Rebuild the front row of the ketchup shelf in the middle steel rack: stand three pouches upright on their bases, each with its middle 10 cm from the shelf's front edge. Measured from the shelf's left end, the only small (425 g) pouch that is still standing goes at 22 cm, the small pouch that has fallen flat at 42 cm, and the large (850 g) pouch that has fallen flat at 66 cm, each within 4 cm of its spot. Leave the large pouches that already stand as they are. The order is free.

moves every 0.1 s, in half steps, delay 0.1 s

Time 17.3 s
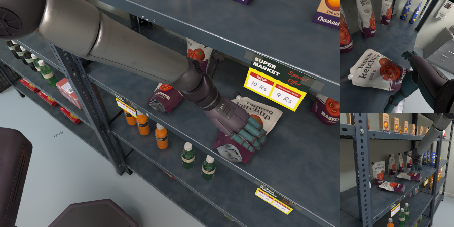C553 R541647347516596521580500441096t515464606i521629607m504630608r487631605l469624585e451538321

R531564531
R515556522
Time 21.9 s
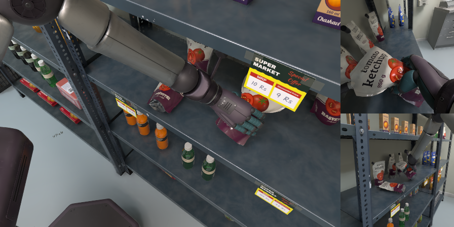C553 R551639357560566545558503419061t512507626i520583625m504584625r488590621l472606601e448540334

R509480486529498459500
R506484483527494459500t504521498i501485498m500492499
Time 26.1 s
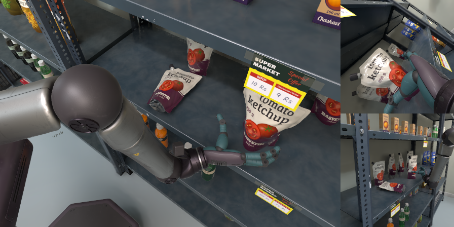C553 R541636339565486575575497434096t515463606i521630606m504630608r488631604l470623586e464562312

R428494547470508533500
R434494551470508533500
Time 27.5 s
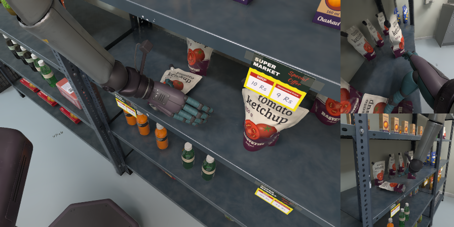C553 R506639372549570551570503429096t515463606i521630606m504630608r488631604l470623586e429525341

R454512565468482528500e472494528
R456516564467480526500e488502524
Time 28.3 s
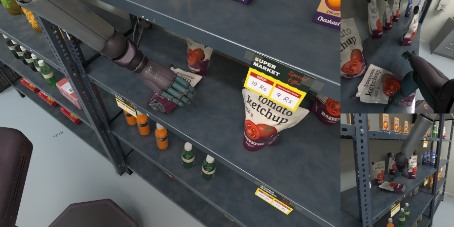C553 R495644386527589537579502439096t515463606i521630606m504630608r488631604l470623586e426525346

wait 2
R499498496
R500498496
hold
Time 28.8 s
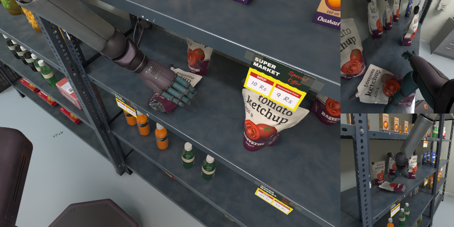C553 R496643386527589537579502439096t515463606i521630606m504630608r488631604l470623586e426525346

hold
hold
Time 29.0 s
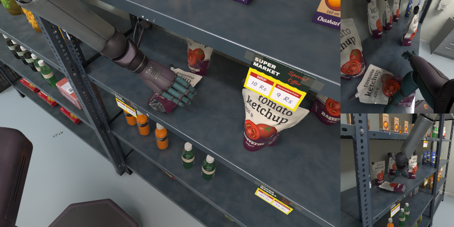C553 R496643386527589537579502439096t515463606i521630606m504630608r488631604l470623586e426525346

R473510508493490503500t500504504i500495505m500496505r500495504l501498502
R452526521486484508500t500505505m500495505r500495505
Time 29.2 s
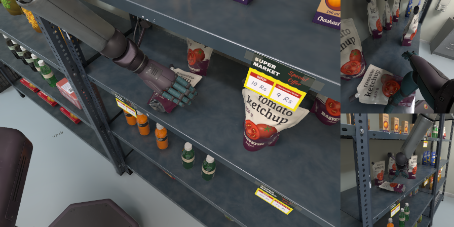C553 R495644386526589536580501439096t515464607i521629608m504630609r488630605l470622587e426525346

R465542542483484511500i500495504m500495504r500495504
R496550555485492510500t500502501i500498501m500498500r500497502
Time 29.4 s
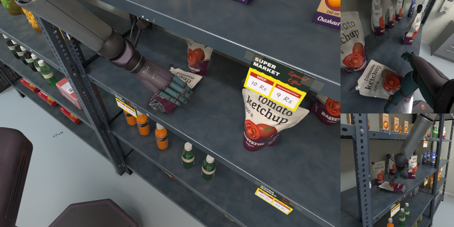C553 R490647389521592533583501444096t515468611i521625611m504626613r488626609l471619591e426526348

R518554551490498506500t500507504i500495503m500497501
R520550535t500501501i500499500m499500500
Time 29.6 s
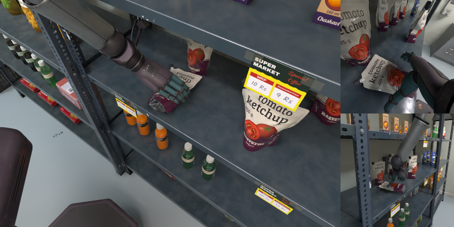C553 R492652394519594529583501445096t515470612i521624612m504624612r488625609l471618591e429531352

R510534515t500506503i500496502m500498501
R503516503500500500500t500497499i500502500m500501501
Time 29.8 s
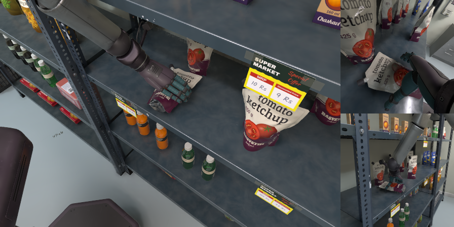C553 R493656396518594529583500445096t515472613i521622613m504624613r488625609l471618591e431535354

Ri500502500
Rm500501500
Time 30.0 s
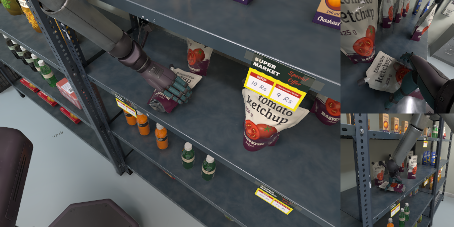C553 R493656396518594529583501445096t515471613i521624613m504625614r488625609l471618591e431535355

Rt500499499
hold
Rt500507505i500486509m500487509r500489508l500488510
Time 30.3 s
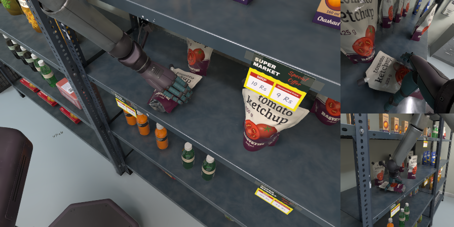C553 R493656396518594529583501445096t515469612i521624613m504625614r488625609l471618591e432535355

Rt500512507
Ri500486509m500487508r500489508l500489509
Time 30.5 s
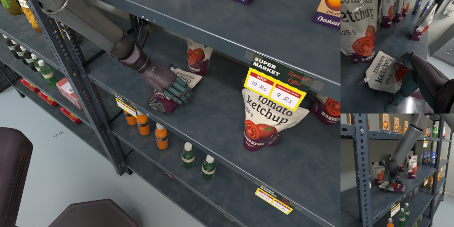C553 R493656396518594529583501445096t515473615i521617618m504618619r488619614l472612597e431535355

Rt500507504i500488506m500487505r500489506l501487507
Rt500504502i500486504m500488503r500489504
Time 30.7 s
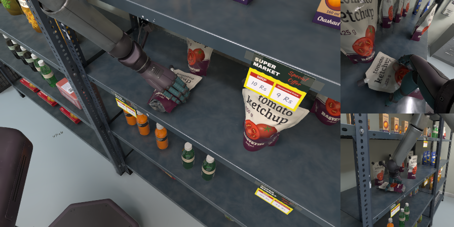C553 R493656396518594529583501445096t515480619i521611622m504611623r488613618l472605602e431535355

Rt500504503i500486503m500489502r500489502l500494503
Rt500507503i500490500m500487500r500489501l500499501
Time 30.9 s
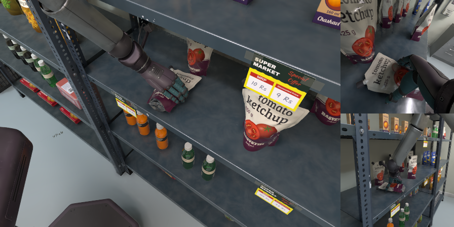C553 R494656396519594528583500445096t515483620i521602625m504603625r488605621l472598605e431535355

Rt500512503i500487500m500488500r500487500
Rt500513503i500487500m500488500r500487500l500499501
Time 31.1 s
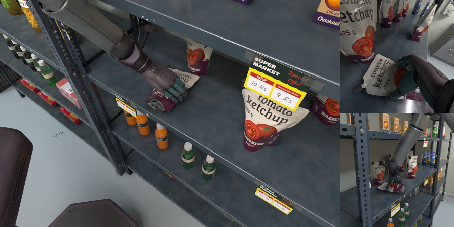C553 R494656396518594528583500445095t515486622i521597625m504595625r488599621l472598606e431535355

Rt500514502i500486501m500488500r500487500l500491504
Rt500505501i500492500m500492500l500489503
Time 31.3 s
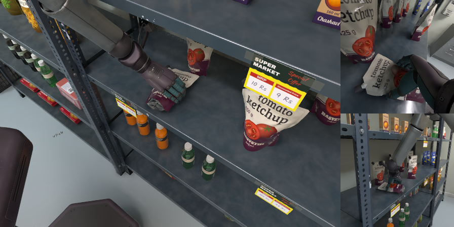C553 R493656396518594529583501445084t515491623i521590625m504589625r488591621l472597606e432535355

Rt500512502i500496500m499500500l500489503
Rt500520502i500493500m500499500r500495500l500492501
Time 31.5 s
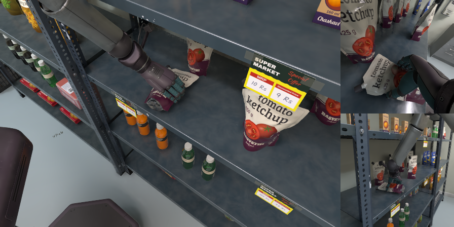C553 R493656396518594528583501445078t515492623i521587625m504584625r488586621l472590608e432535355

Rt500526502i500490500m500498499
R495488498504502499500
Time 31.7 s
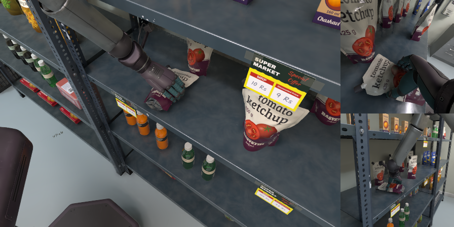C553 R493656396518594529583501445072t516498625i521586625m504585625r488585621l472587609e431535355

R492470495509506495500t499518500i500491500m500496500r500495500l501496500
R486456491515510490500t499516499i500492499m500496500r500495500l501495500
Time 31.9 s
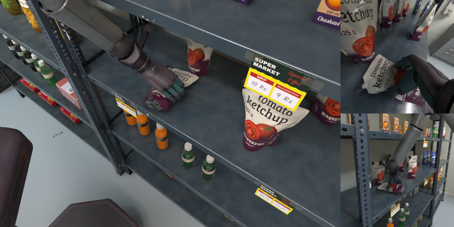C553 R493656396518594529583501444063t517505625i521583625m504583625r488584621l472586609e431534354

R480452488523514482500i500492499m500496500r500495500l501495500
R477456485530516478500t500515498i500491499m500496499r500494500l500494501
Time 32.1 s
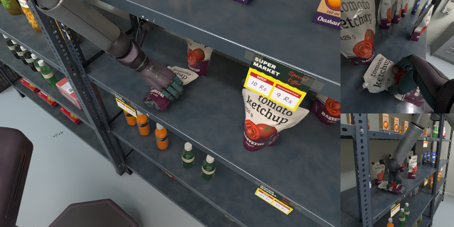C553 R492652396522592533581501442058t516508625i521581625m504581625r488582622l472584609e428531353

R478462483533516474500t499516498i500490499m500495499r500493500l500493501
R485466484532516472500t499517498i500489499m500494499r500493500l500493501
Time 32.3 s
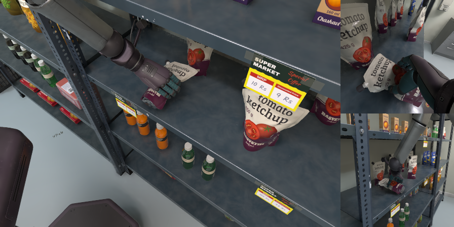C553 R491649395530587540579501438055t517510625i521580625m504579625r487580622l472582609e424529354

R490468487532516472500t499517498i500489499m500494500r500493500l501493500
R496470489533514470500t500518498i500489499m500494500r500493500l501499500
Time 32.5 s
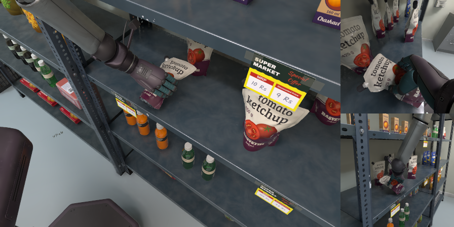C553 R490646394539580546576501435051t517511625i521577625m504576624r487577622l471579609e423528355

R501472491533512470500i500490499r500494500l501499500
R505474490533508468500t499513498i500492499r500494500
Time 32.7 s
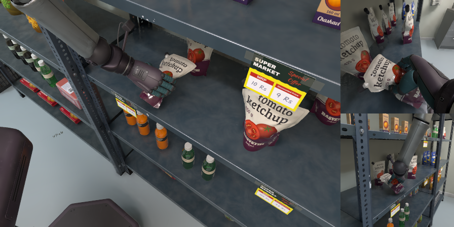C553 R490644394545574550574501433048t517512625i521575625m504575625r487574622l472578609e422528355

R511474489533508468500t499510499i500494500r501494499l501499500
R515476488532506466500t499507500i500495500
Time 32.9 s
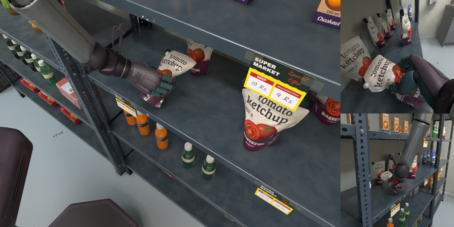C553 R491641393555562556572500430046t517512624i521574625m504573625r487573622l472580609e423530357

R516478485532504466500t499507500i500496500r501497499l501500500
R519480484532500466500t499507500m500499500r500498499
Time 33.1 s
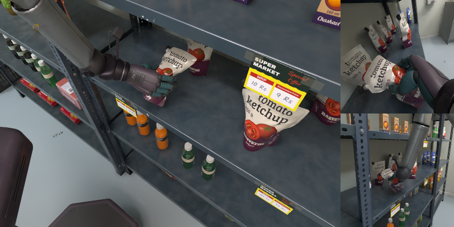C553 R493639393561551561570500429049t516509625i521574626m504573625r487572622l472580609e425533359

R520482479532498466500t499507499i500497499
R521484477530498467500t499507500r500499500
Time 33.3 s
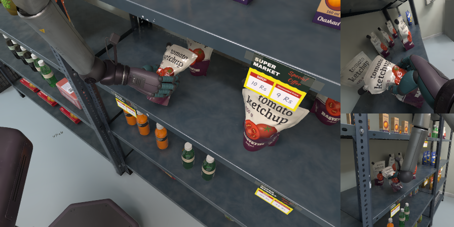C553 R494637392566539565570499429051t516508625i521574626m503573625r487573622l472581609e427536361

R520488475530496467500i500497500
R522490474530496467500t500508500r501499500
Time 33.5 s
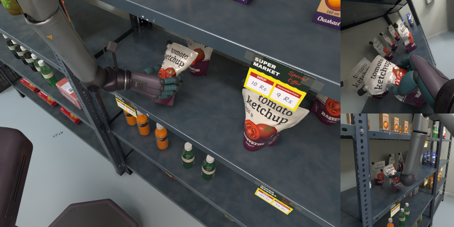C553 R497635390568526568571498429053t515506624i521574625m503573625r487573622l472581609e430541362

R523492472532494466500t501513500i500495500r501498499
R525494471532492466500t501518499i500492499m501497499r501497499
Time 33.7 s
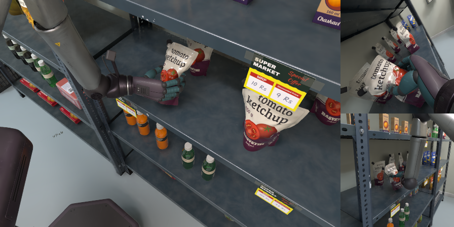C553 R499634388569514571572498430054t514505624i521575626m503573625r487574622l472581609e433546364

R526496468533490468500t502521498i500491498m501496499
R528500468531488471500t501517499i500493499r500498499
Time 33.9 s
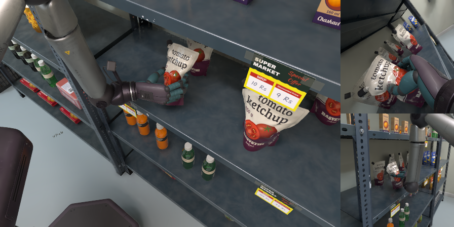C553 R501633386568500573573497432049t514508624i521573626m504572625r487574622l473581609e437552365

R529504465531488471500t501512499i500496499m500499499l500499500
R526514466530488473500t501509500m500499500r500499500
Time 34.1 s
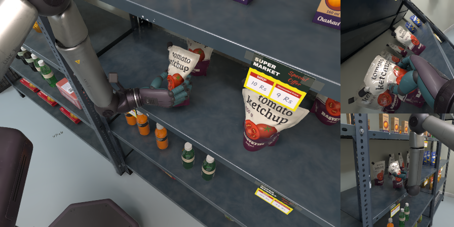C553 R503633384565487575575497434046t514511624i520572625m504572625r487574622l473581609e441559365

R521526470528488478500t501507500i500497500r500499500l500499500
R513526478520490486500t501507500i500497500m500499500r500499500
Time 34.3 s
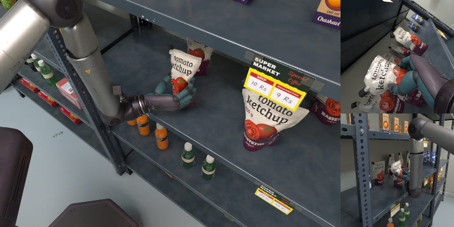C553 R505634382562478575577496436047t514510624i520573625m504572625r487574622l473581609e443562365

R506518487t501507500
Rt500507500i501497500
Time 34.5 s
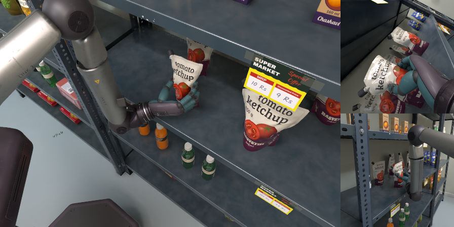C553 R507636379557469576579497439050t516509624i520574626m504573625r487575622l473582609e447570364

Rt499507500r501499500
Rm500499500
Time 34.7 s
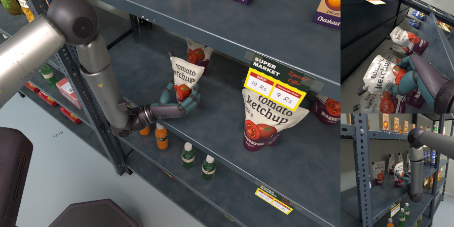C553 R507637379557468576579497439051t516507625i521575626m504573625r487575622l473581609e447571364

Rt499507500
hold
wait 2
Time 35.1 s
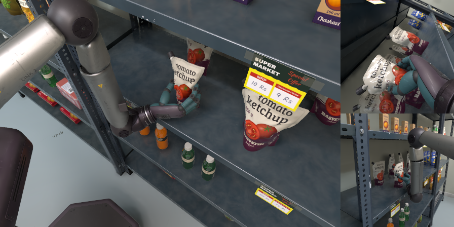C553 R507637379557468576579497439053t517507625i521575626m504574626r488575622l473582609e447571364

R499496498
hold
hold
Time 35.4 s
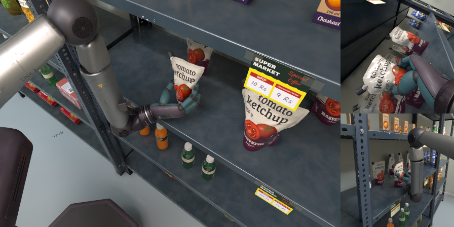C553 R507637379557468576579497439053t517506625i521575626m504573626r488575622l473582609e447570364

R497498499
hold
R497500499t498502501i500503500m500505500r500505500l499504500
Rt497485499i500524497m500521499r499522498l498520494
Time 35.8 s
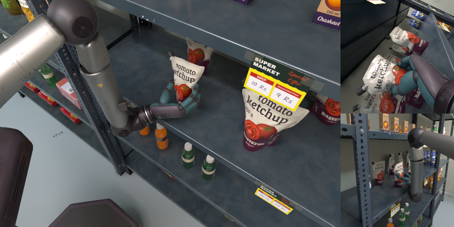C553 R507637379557468576579497439055t517505625i521576626m504575626r488577622l473583609e447570364

Rt498471492i500540491m500540493r500537494l498531486
Rt500470488i500539487m501539490r500537490l498531482
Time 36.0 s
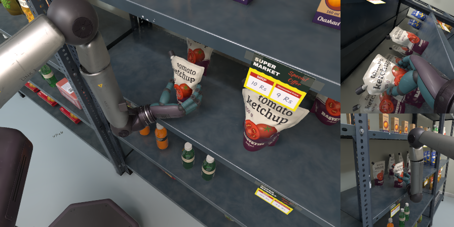C553 R507637379557468576579497439091t516491623i521598623m503595625r487597621l471601603e447571364

Rt499476487i500527488l500518487
Rt498489493i500512494m500514493r500513493l500508492
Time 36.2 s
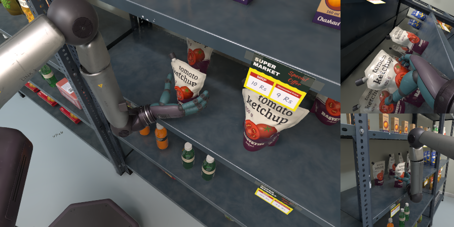C553 R507637379557468576579497439096t516472614i521620614m504618617r487618614l471618592e447571364

Rt499497497r500507496l500503497
hold
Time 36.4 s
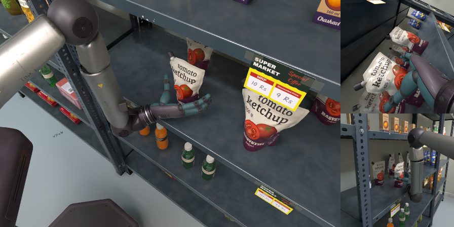C553 R507637379557468576579497439096t514468612i521625612m504623614r487623611l471620589e447571364

R491498488t501501500i500499500
R481496478
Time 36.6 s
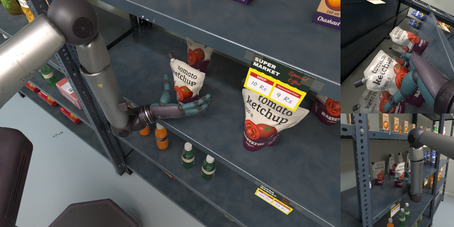C553 R507637379557468576579497439096t515469611i521624613m504624614r487625610l471621589e447571364

R458490465498502501500
R437484460495504504500
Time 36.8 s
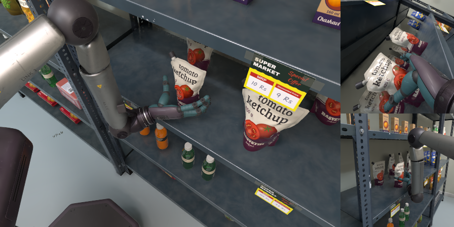C553 R504636376557468576579497439096t515469612i521623612m504624614r487625610l471621589e447570364

R413480476491506510500
R397478506487508516500
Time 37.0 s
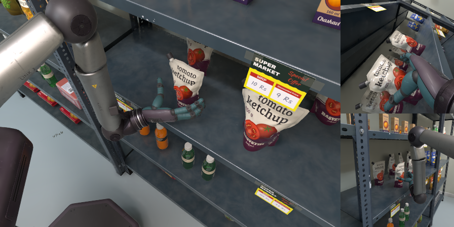C553 R498635373559472575578498438096t515469612i521624612m504624614r487625610l471621589e446567364

R391482540486510518500
R393488567486512518500
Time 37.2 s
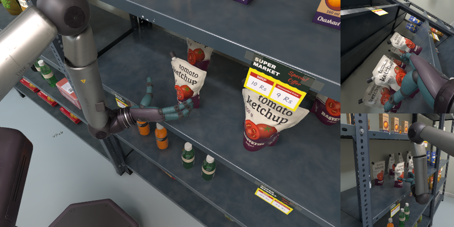C553 R489634375563478575576499435096t515469612i521624612m504624614r487625610l471621589e442562366

R405498586488512513500e436466544
R418504598489510511500e421478557
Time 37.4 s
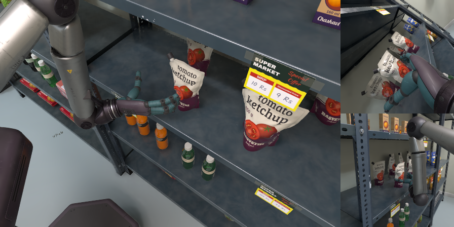C553 R481634382567485573574500433096t515469612i521624612m504624614r487625610l471621589e437559369

R438510610493508509500e425490555
R458512617494508507500
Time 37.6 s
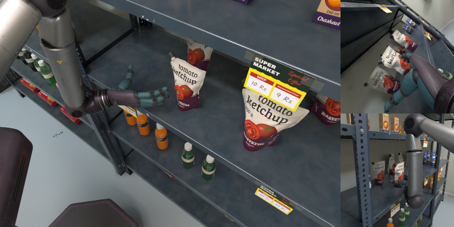C553 R475635391569488572572500431096t515469612i521624612m504624614r487625610l471621589e430557374

R486514619497508508500
R516514618497508508500
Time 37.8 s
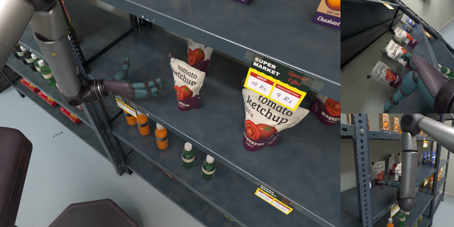C553 R473636402571491570570500429096t515469612i521624612m504624614r487625610l471621589e426558377

R547510608497506508500
R571508599494506507500
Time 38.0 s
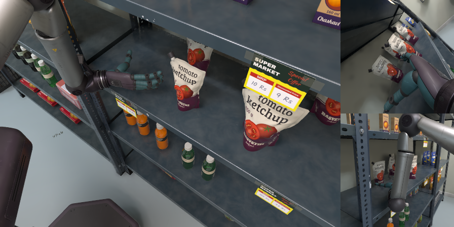C553 R476637411573493568568502427096t515469612i521624612m504624614r487625610l471621589e425559378

R592506576494506507500
R608502552494508507500
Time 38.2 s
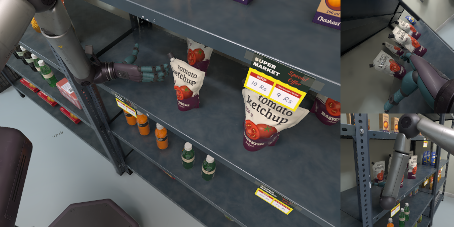C553 R481638418574495567567502426096t515469612i521624612m504624614r487625610l471621589e425560378

R594500528
R560498511
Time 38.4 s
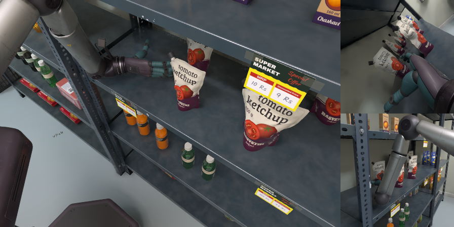C553 R492638423576497565565502424096t515469612i521624612m504624614r487625610l471621589e428562377

hold
hold
